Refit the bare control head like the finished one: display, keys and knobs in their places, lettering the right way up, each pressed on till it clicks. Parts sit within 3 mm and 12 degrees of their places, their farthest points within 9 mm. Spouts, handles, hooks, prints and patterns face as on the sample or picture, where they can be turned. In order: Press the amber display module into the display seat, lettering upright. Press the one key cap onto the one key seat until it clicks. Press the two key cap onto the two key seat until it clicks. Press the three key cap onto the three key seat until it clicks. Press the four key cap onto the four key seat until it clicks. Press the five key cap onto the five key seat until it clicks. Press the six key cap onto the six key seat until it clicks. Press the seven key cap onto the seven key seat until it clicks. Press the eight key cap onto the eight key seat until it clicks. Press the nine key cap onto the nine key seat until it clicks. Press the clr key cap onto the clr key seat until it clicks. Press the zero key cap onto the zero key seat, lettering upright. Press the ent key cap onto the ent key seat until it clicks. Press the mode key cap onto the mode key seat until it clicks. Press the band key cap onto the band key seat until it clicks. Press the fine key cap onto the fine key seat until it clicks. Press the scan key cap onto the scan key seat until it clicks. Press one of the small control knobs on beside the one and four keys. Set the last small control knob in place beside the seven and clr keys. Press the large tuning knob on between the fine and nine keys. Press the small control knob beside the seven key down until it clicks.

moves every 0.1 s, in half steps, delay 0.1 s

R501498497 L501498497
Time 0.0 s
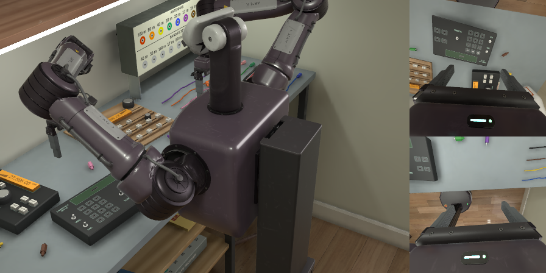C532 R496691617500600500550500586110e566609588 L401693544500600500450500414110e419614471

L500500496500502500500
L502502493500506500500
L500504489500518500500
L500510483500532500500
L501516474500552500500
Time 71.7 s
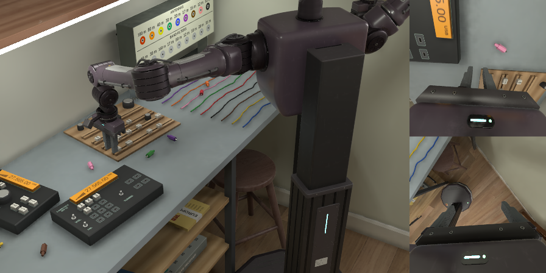C532 R643681709500600500595500532110e677599642 L411740610496600506423493563023e458648551

L517506624497500499500
L517506622497500497500
L516508616497502497500
L515508606495502498500
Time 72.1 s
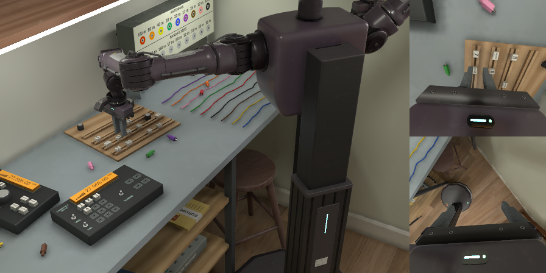C532 R643681709500600500595500532110e677599642 L415742641498600504423496564023e447651571

L513510589495500498500
L511514567
L509520541497500499500
L505522519
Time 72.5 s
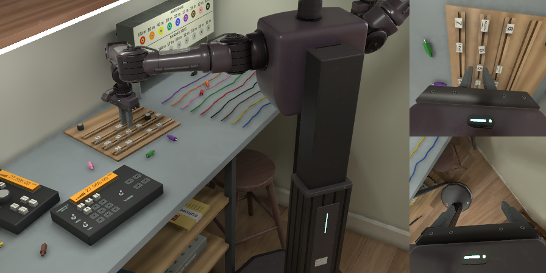C532 R643681709500600500595500532110e677599642 L418745659500600501423499564023e442654591

L503516507
hold
L502500499
hold
hold
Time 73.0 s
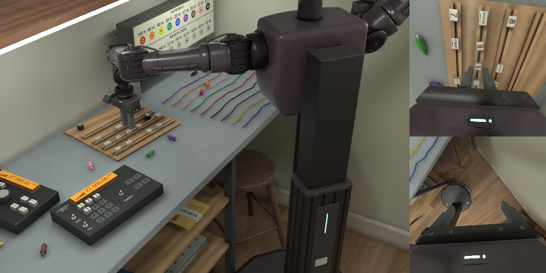C532 R643681709500600500595500532110e677599642 L418749661500600500423500564023e441656596

L501500497
L499504498
L499514496
L501520497
L501522497
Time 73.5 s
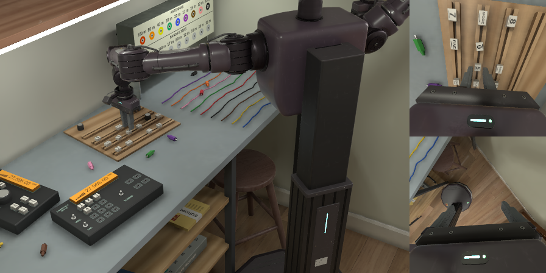C532 R643681709500600500595500532110e677599642 L418750661500600500423500564023e441656596

L502520499
L502512499
hold
hold
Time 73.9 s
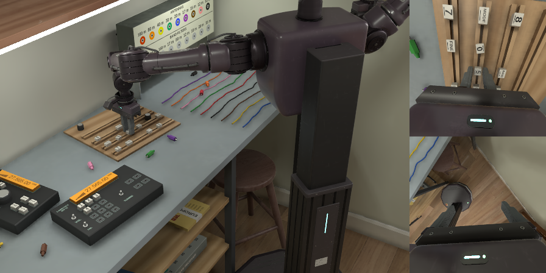C532 R643681709500600500595500532110e677599642 L418755661500600500423500564023e441657597

L501498497500500500477
hold
L502498499
hold
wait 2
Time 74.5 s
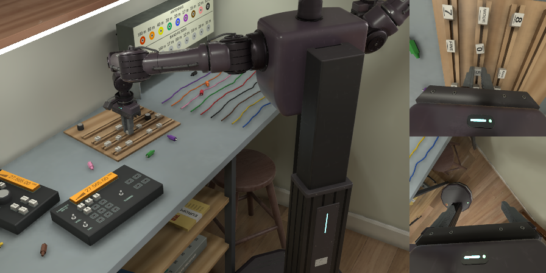C532 R643681709500600500595500532110e677599642 L418755661500600500423500564016e441657597

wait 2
L501494497
L501486497
L503468497
L502454493501500502500
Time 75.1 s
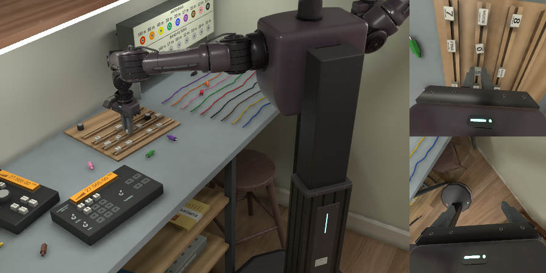C532 R643681709500600500595500532110e677599642 L418753661500600500423500564015e441657597

L501446480503500503500
L500446466505500502500
L497460441508500503500
L493474419510500505500
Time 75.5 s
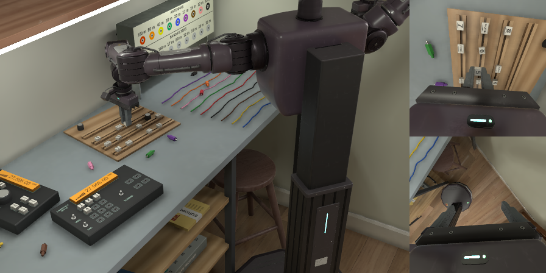C532 R643681709500600500595500532110e677599642 L417742656498600503423497564015e442654589

L492484396510500505500e533488391
Re496502501 L492488385510500503500e547494388
L492490379508500503500e556494395
L491492377506500504500e563488403
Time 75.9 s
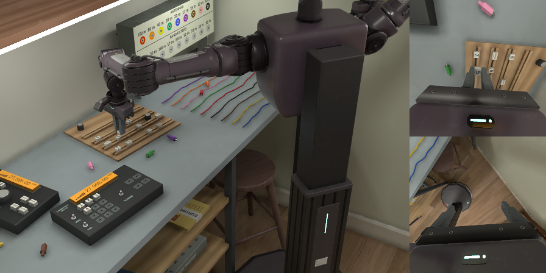C532 R643681709500600500595500532110e676600641 L415738632495599511423489563015e450651565

L493496374e565486417
L493496374502498499500e565486428
L493498374e558486446
L493500374e557484453
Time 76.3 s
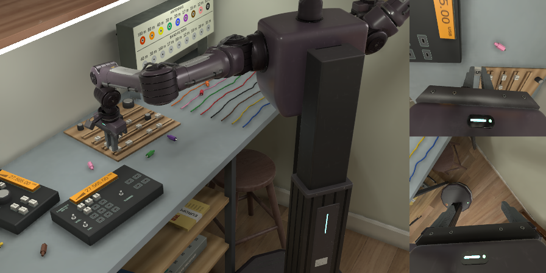C532 R643681709500600500595500532110e676600642 L412738604494599514423487562015e464648546

L492502372496500500500e547486465
L492502372493500498500
L494506372492498497500
L494508374492498495500
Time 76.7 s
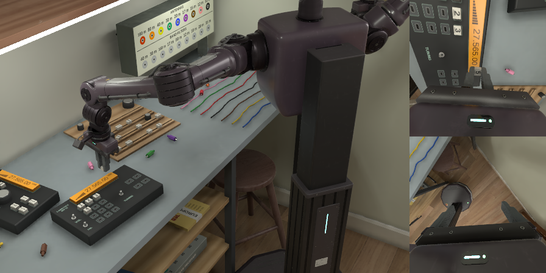C532 R643681709500600500595500532110e676599642 L410738576495599510423490563015e474645537

L492506385490500495500e507488497
L496508401490500495500
L499506423490500497500
L499504447490500497500
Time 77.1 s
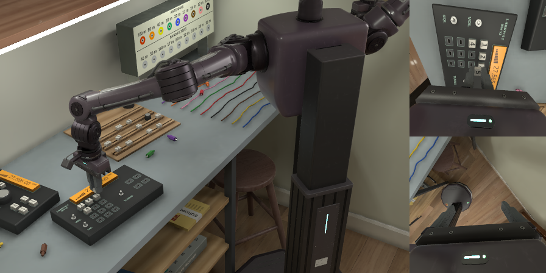C532 R643681709500600500595500532110e676599642 L409740554498600504422496563015e476642537

L499506470
L501510487
L503510497
L502508499
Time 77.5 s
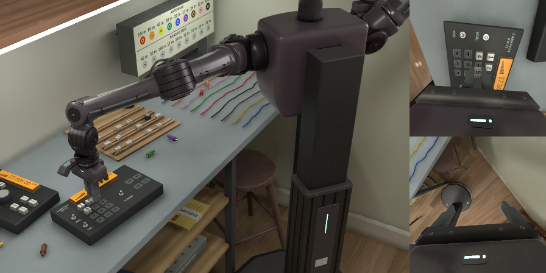C532 R643681709500600500595500532110e676599642 L408742546500600500422500563015e475641538

hold
hold
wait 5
L501500502
L501504502
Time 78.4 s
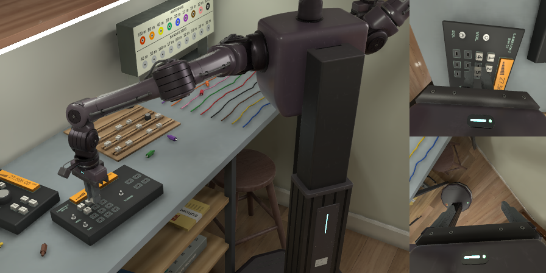C532 R643681709500600500595500532110e676599642 L408744546500600500422500563015e474642538

L500510500
L502512499
L502514499
L502512499
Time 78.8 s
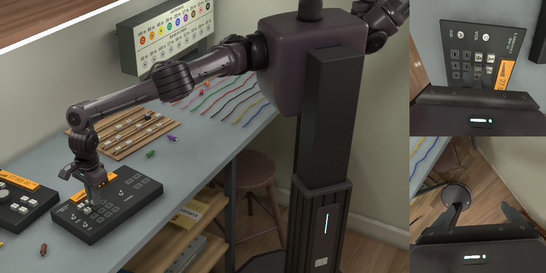C532 R643681709500600500595500532110e676599642 L408746546500600500422500563015e474642538

L502510499
L502514499
L502518499
L502516499
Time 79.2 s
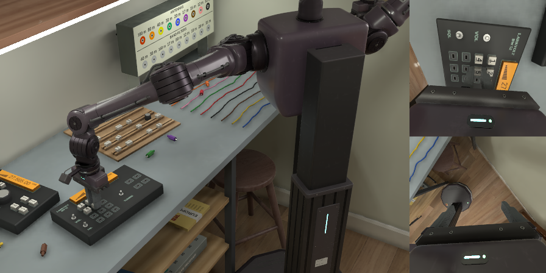C532 R643681709500600500595500532110e676599642 L408749546500600500422500563015e473644539

L502520499
L502520499499500498500
L502520499
hold
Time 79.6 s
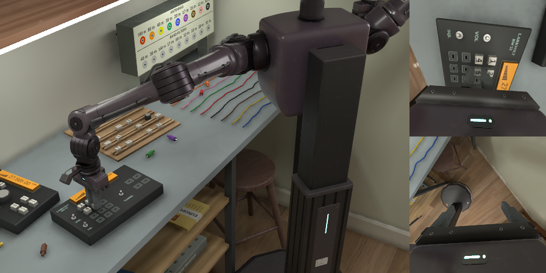C532 R643682709500600500595500532110e676599642 L408750546499600500422499563015e472644539

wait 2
L502512499
L502508499
L502504499500500500500
L504500499500500500510
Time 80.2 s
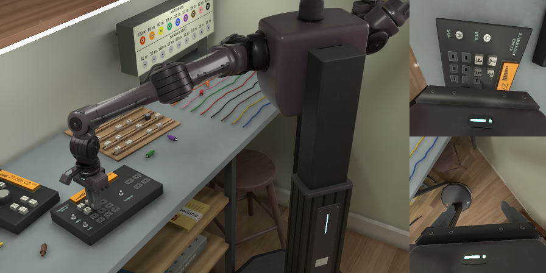C532 R643682709500600500595500532110e676599642 L408750546499600500422500563015e472644539

L504498499500500500505
hold
hold
hold
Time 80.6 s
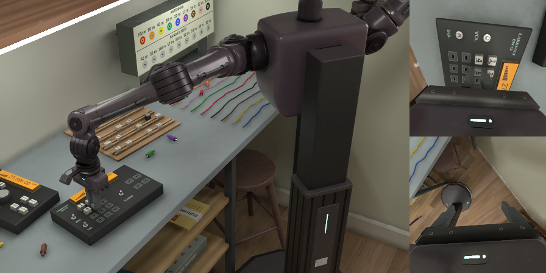C532 R642681709500600500595500532110e676599642 L408750546499600500422500563015e473644539

hold
hold
hold
L502494499
L503488501
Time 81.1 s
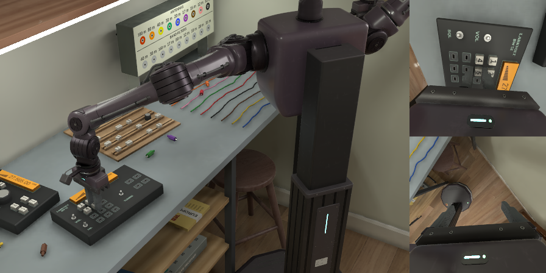C532 R643681709500600500595500532110e676599642 L408750546499600500422500563020e473644539

L501478504
L503472507501500502503e509496495
L503474520503500501500
L504482537
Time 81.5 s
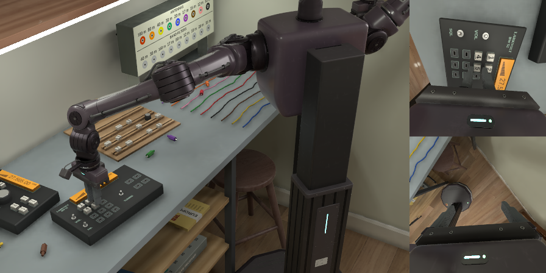C532 R642681709500600500595500532110e676599642 L408746547499600500422499563020e474642538

L505488562504500500500
L505488586505500502500
L507488607506500504500e490512506
L508490621e479518512
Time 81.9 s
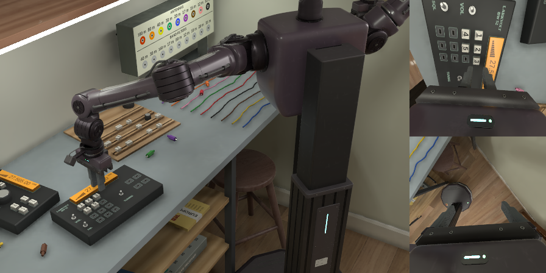C532 R643681709500600500595500532110e676599642 L409742563498600503422496562023e474642538

L508490628505502502500e469520520
L506492628
L506494628503500501500
L509496629503500501500
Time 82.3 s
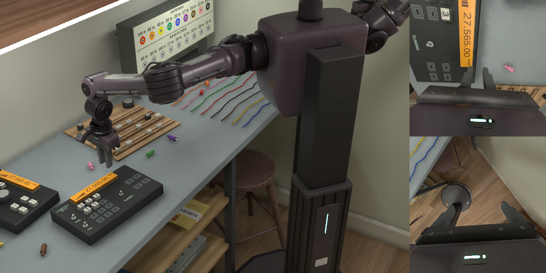C532 R643681709500600500595500532110e676599642 L410741588496600506423493563023e467646542

L509496629e444520560
L509498629
L509498629
L507500626499502498500
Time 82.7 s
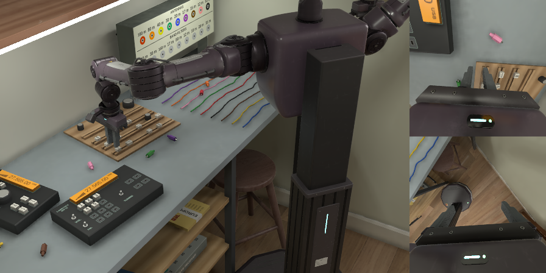C532 R643681709500600500595500532110e676600642 L412740618496600507423493563023e455650556

L507504626497502499500
L510506627497500499500
L510506627497500499500e465514616
L510506620497500499500e474510623
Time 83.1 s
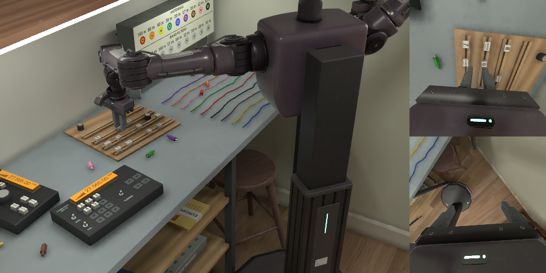C532 R642681709500600500595500532110e676600642 L413741647497600505423495563023e444653579

L509506612497500499500e486508621
L509508597495502498500
L507512574
L505518552497500499500
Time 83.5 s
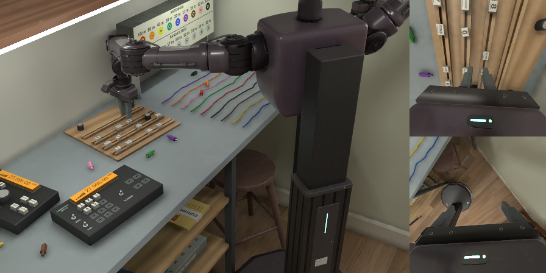C532 R643681709500600500595500532110e676600641 L415744674499600501423499564023e441655605

L502520527
L502520512500500500500
L501512502
L502504499
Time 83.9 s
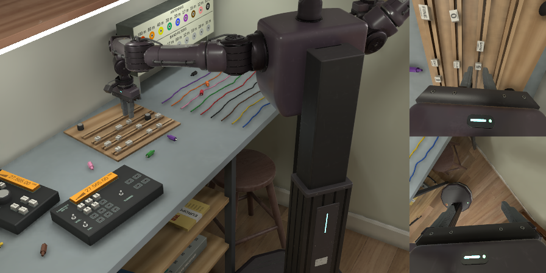C532 R643681709500600500595500532110e676600641 L416748680500600500423500564023e443657615

hold
hold
hold
L501500497
L501504497
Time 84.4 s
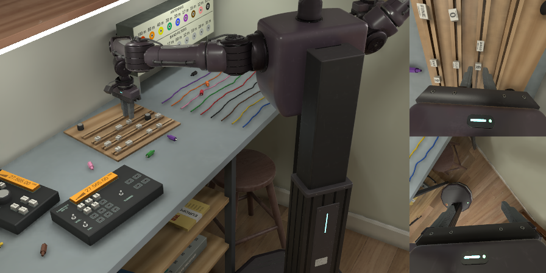C532 R643681709500600500595500532110e676600641 L416749680500600500423500564023e443658616

L499512498
L499520498
L501522497
L501518497
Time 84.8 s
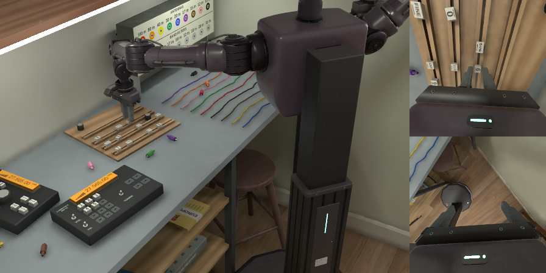C532 R643681709500600500595500532110e676600641 L415752680500600500423500564023e443659616

L502510499
hold
hold
L502498499500502500477
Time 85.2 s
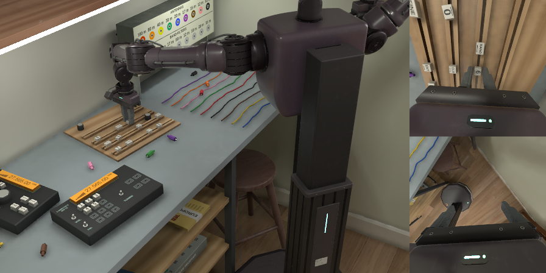C532 R643681709500600500595500532110e676600641 L415755680500600500423500564023e443660617

hold
hold
hold
hold
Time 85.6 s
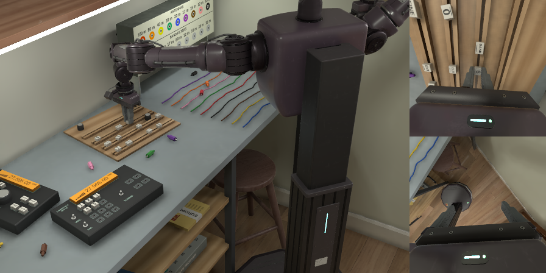C532 R643681709500600500595500532110e676600641 L415755680500600500424500565015e444660617

hold
hold
hold
L502498495
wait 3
L502494499
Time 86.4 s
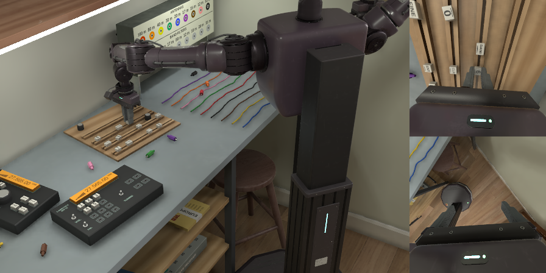C532 R643681709500600500595500532110e676600641 L415755680500600500424500565015e443660617

L502486499
L501468497
L502454493
L501446480503498501500
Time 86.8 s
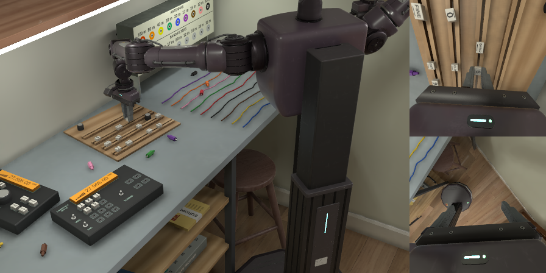C532 R643681709500600500595500532110e676600641 L415751680500600500424500565015e443659616

L502446465505498502500
L499458442505500502500
L500474421506500504500
L499484402508500503500
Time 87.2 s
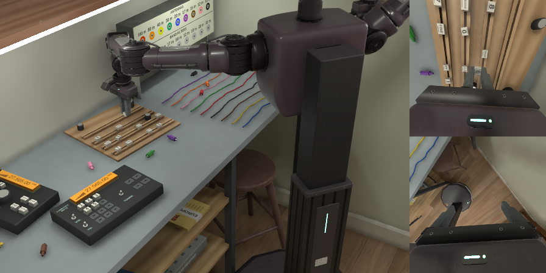C532 R643681709500600500595500532110e676600641 L415740670498600503423496564015e441655604

L499488385508500503500
L500490376508500503500
L501492373507500502500
L500494371504500500500
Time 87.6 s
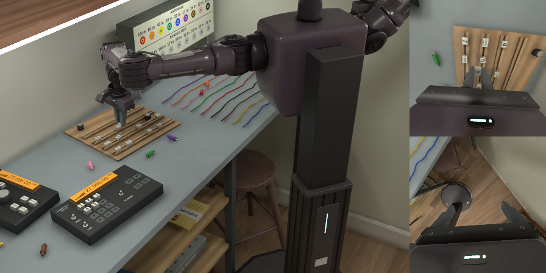C532 R643681709500600500595500532110e676600641 L414738645495599510423490564015e445652576

L500494371503500501500e555492402
L500496371e561494413
L500498371e564490420
L501500367497498499500e561488436
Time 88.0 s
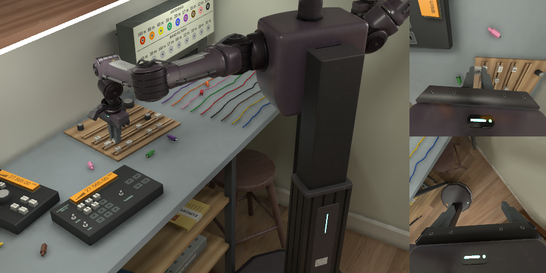C532 R643681709500600500595500532110e676599642 L413737616494599512424488563015e457650553

L500502371e560486445
L501504369495500498500e553484458
L499504370495500498500e547480467
L500506371494500496500e539480474
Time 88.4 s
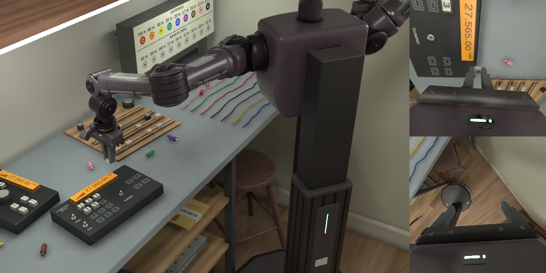C532 R643681709500600500595500532110e676600642 L413738587496599509423491563015e471647540

L502508375492500497500e530484482
L502508388490498497500e518484491
L502508405490498497500e507490497
L501506431492500497500
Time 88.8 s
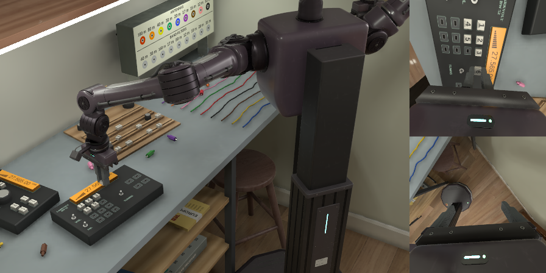C532 R643681709500600500595500532110e676599642 L413740561498600503422497563015e478642536

L502504454495500498500
L503508475
L502510489
L501508497
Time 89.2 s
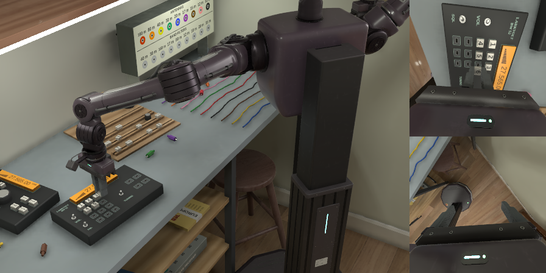C532 R643681709500600500595500532110e676599642 L413742552500600500422500563015e478642536

L502508499
hold
hold
hold
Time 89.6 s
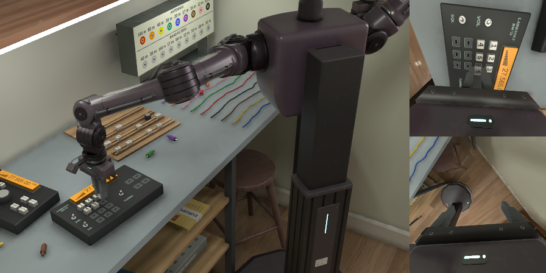C532 R643681709500600500595500532110e676599642 L413744551500600500422500563015e477642536

L503498501
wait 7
L502500499
L501504502
L501508502
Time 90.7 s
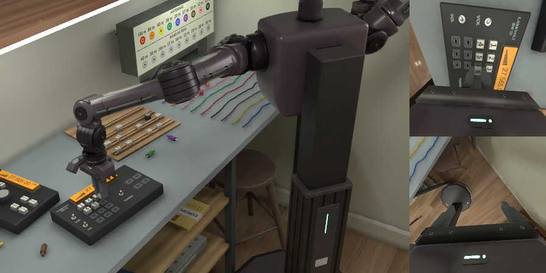C532 R643681709500600500595500532110e676599642 L413744552500600500422500563015e477642536

L502512499
L502514499
L502512499
L502510499
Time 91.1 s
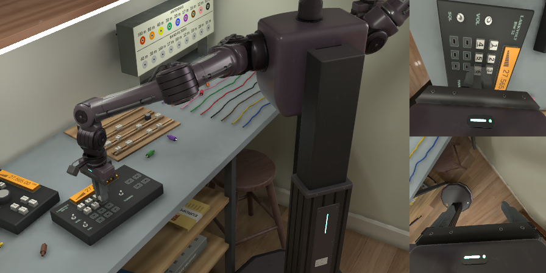C532 R643681709500600500595500532110e676599642 L412746552500600500422500563015e476643536

L502514499
L502518499
L502516499
L502520499
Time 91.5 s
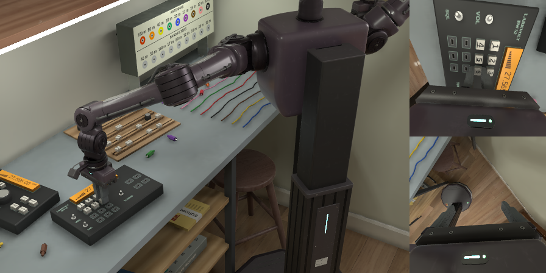C532 R643681709500600500595500532110e676599642 L413749552500600500422500563015e476644537

L502522499499500498500
hold
hold
hold
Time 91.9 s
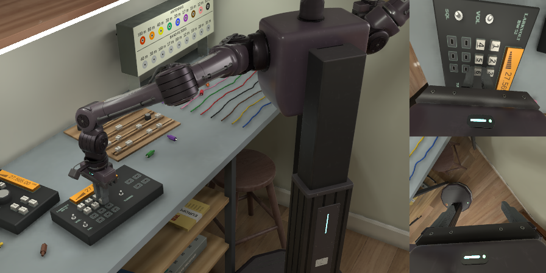C532 R644682709500600500595500532110e676599642 L413750552499600500422499563016e475645537

hold
L501512497
L501508497
L502504499500500500500
L504500499500500500510
L504498499500500500505
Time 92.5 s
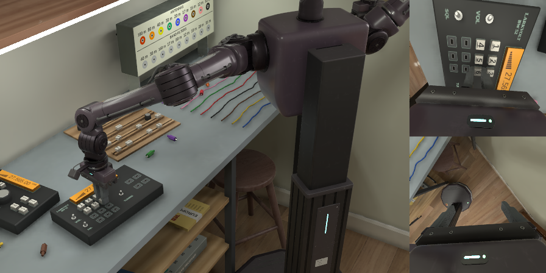C532 R643682709500600500595500532110e676599642 L413750552499600500422500563015e476644537

hold
hold
hold
hold
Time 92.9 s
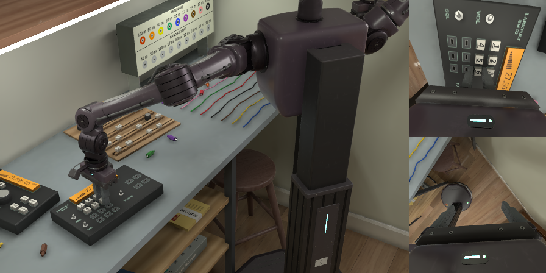C532 R643681709500600500595500532110e676599642 L413750552500600500422500563020e476644536

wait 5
L500500500
hold
hold
hold
